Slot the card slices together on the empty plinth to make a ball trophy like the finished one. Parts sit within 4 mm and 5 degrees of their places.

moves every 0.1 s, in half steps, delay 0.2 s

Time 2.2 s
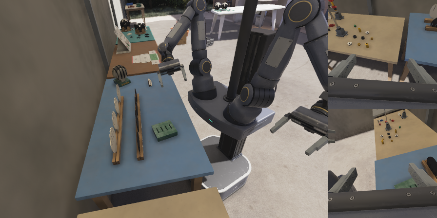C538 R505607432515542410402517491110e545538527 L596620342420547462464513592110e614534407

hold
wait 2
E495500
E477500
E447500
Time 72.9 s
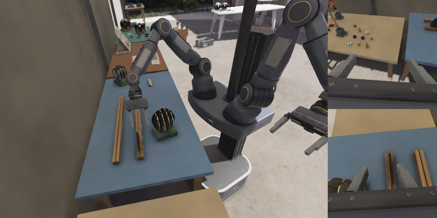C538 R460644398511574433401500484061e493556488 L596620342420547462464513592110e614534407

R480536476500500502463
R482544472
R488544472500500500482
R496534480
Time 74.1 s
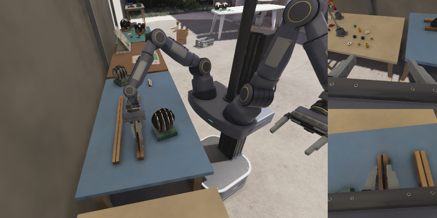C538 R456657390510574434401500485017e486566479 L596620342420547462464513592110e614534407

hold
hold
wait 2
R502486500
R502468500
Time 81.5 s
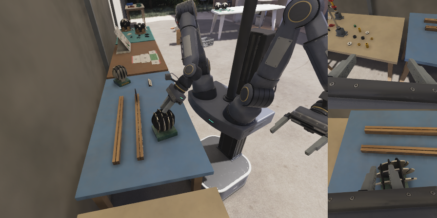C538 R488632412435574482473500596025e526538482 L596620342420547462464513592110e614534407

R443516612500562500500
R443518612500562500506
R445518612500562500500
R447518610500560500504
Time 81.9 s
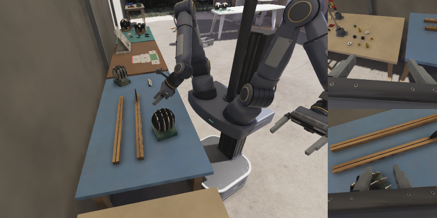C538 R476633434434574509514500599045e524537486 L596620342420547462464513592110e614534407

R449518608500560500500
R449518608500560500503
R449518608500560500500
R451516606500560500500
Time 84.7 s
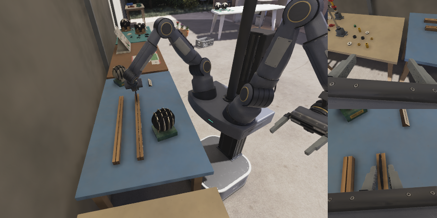C538 R439653502490575566599500514018e497553484 L595620342420547462464513592110e614534407

R500510506
hold
hold
R502498502500500500483
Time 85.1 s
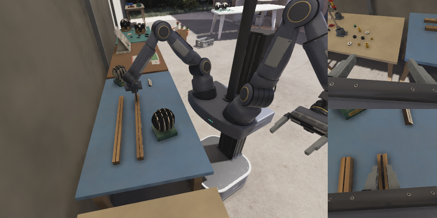C538 R438658504490575566599500515017e494556483 L595620342420547462464513592110e614534407

hold
hold
hold
hold
hold
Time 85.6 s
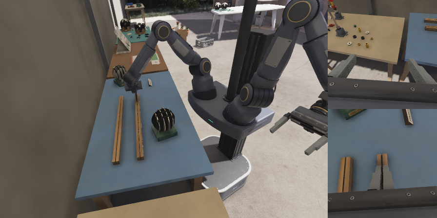C538 R438658504490575566599500515002e494556483 L595620342420547462464513592110e614534407

R502484500
R502466500
R506440494500496500500
R512422484500488500500
R526414460500470500500
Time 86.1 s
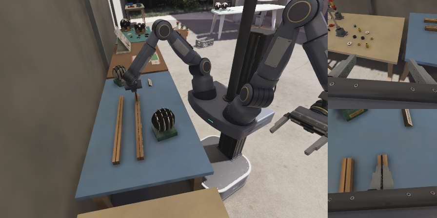C538 R438654504490575566599500515002e495554484 L595620342420547462464513592110e614534407

R540418434500452500500
R550436416500440500500
R552450410500436500500
R552460408500438500500
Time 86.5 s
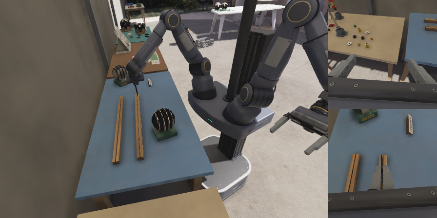C538 R443638496477575562594500534002e508544490 L596620342420547462464513592110e614534407

R554462406500436500500
R556464406500436500500
R556464408500436500500
R555462404500436500500
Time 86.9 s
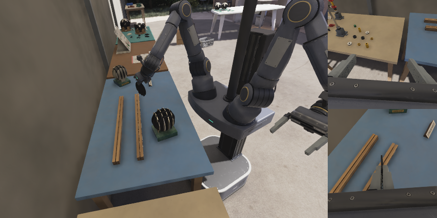C538 R454629476451575545568500573002e521538499 L596620342420547462464513592110e614534407

R557462402500436498500
R557464404500436498500
R559464404498436500500
R561466404498436500500
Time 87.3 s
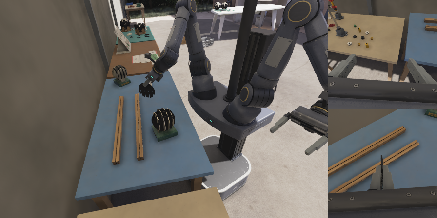C538 R467620454435575516523499597002e530536508 L596620342420547462464513592110e614534407

R562472408500438500500
R550488424500448500500
R538504442500462498500
R522520468500478498500
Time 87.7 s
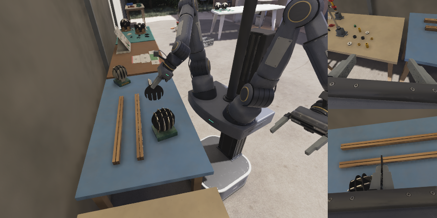C538 R478614436434575489483500598002e532536511 L596620342420547462464513592110e614534407

R508526488
R500518500498498500500
R500506502
hold
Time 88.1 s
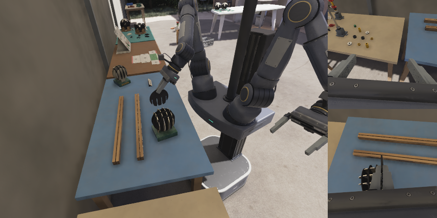C538 R483618428438575477464500593002e531536509 L596620342420547462464513592110e614534407

hold
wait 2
R498500502
hold
hold
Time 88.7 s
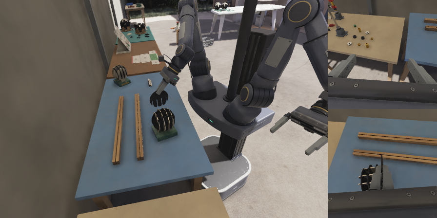C538 R483618428438575476464500593002e531536509 L596620342420547462464513592110e614534407

hold
R500506502
R500512500
R500522500
R500530500
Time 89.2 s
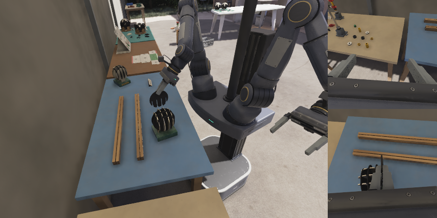C538 R483619428438575476464500593002e531536509 L596620342420547462464513592110e614534407

R500540502
R502546502
R502552502
R502554502
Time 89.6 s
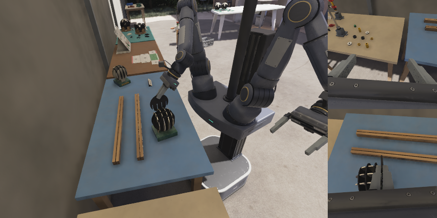C538 R483627428438575476464500593002e529536503 L596620342420547462464513592110e614534407

R500552502
R500548502
R500536502
R502522502
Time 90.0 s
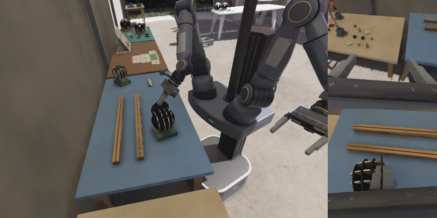C538 R483636428438574476464500593002e526536497 L596620342420547462464513592110e614534407

hold
R500504500
hold
hold
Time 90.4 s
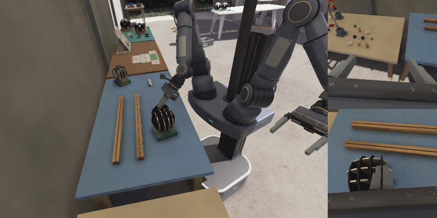C538 R483640428438575476464500593002e525537492 L596620342420547462464513592110e614534407

R500500502500500500511
hold
hold
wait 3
R500498500
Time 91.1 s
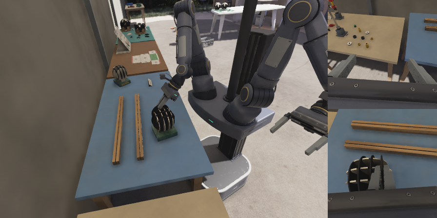C538 R483640428438575476464500593013e525537492 L596620342420547462464513592110e614534407

R500490500
R502482502
R502470502
R500466502
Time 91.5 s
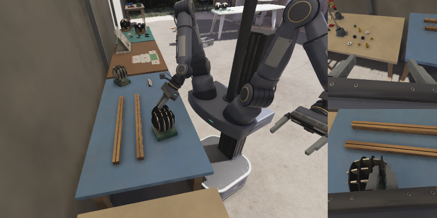C538 R483639428438575477464500593013e525537494 L596620342420547462464513592110e614534407

R496474508
R494488516
R496506516
R498520508
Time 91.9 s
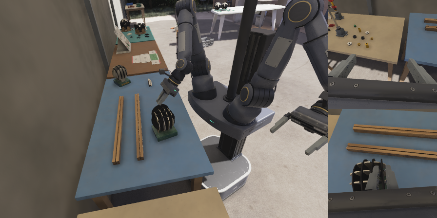C538 R483634429438575476464500593013e527536498 L596620342420547462464513592110e614534407

R500528502
R500530502
R500528502e496502472
R500522502e498502476
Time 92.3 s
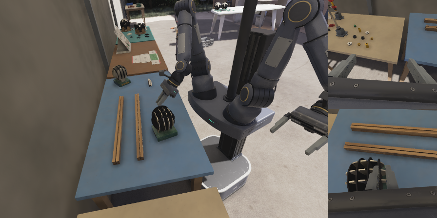C538 R482638430438575476464500593013e525536496 L596620342420547462464513592110e614534407

R500514502
R500506502
hold
hold
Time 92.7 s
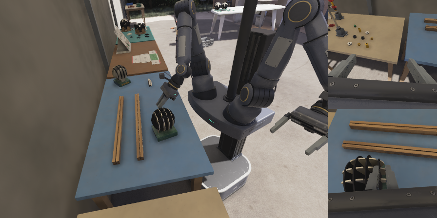C538 R482641430438574476464500593013e525536493 L596620342420547462464513592110e614534407

R504492502
R508476504500500498506
R518448508
R532428514500500500534
R560426524
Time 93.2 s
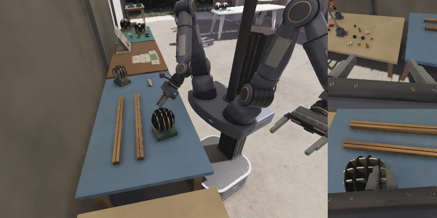C538 R483639430438575476464500593013e526536495 L596620342420547462464512592110e614534407

R582434532500500500540
R588446536500500500536
R580456534500500500530
R560470524
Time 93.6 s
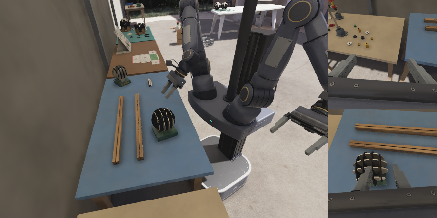C538 R494625435438575476464500593050e533536513 L596620342420547462464513592110e614534407

R538482516
R516490506
hold
R500500500
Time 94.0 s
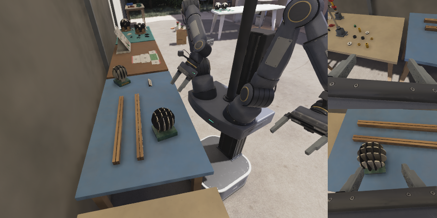C538 R507618440438575476464500593080e536538523 L596620342420547462464513592110e614534407

hold
hold
hold
hold
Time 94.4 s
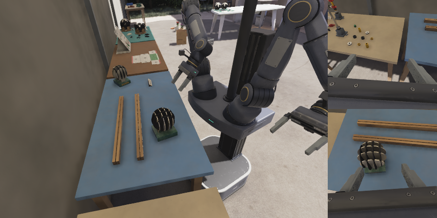C538 R508617440438575476464500593080e536538524 L596620342420547462464513592110e614534407

hold
hold
hold
hold
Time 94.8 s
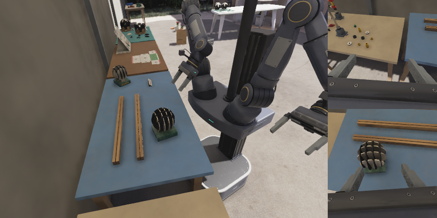C538 R508617440438575476464500593080e536538524 L596620342420547462464513592110e614534407

hold
hold
hold
hold
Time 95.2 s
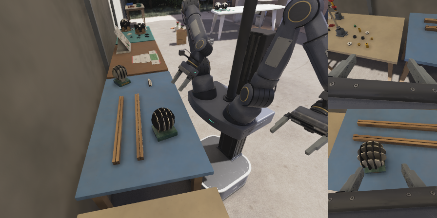C538 R508617440438575476464500593080e536538523 L596620342420547462464513592110e614534407

done
